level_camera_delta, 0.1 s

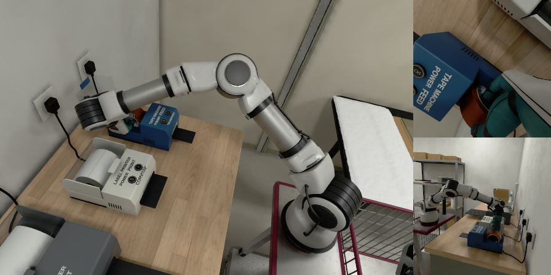R -181 631 661, 20 17 96, -4 98 -17, 25, tips 15 26 124, 22 67 125, 3 64 125, -12 69 121. Camera 1620, 10 74 67, 99 -13 0

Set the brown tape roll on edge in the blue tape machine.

R499501492497500500499t500501500i499499500m500502500r500497500
